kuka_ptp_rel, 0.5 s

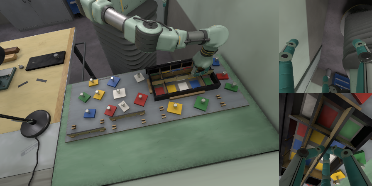R joints 85 6 -100 61 -119 99 -113, 573 -29 78, -6 -5 -100, 74 -67 -1, 0, tips 0 -11 146, 6 5 144, -4 5 146. L joints 159 12 -131 131 -60 85 -40, 264 160 353, -12 39 -92, 4 -92 -39, 142, tips 0 82 147, 71 -41 147, -71 -41 147. Torso joints 384. Base. Camera 690 -552 679, -41 33 -85, 75 65 -11

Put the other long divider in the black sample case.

R: PTP_REL {A1 -1.07, A2 -0.16, A3 -0.20, A4 -0.50, A5 -0.27, A6 -1.02, A7 0.27}
R: GRIP(28.8)
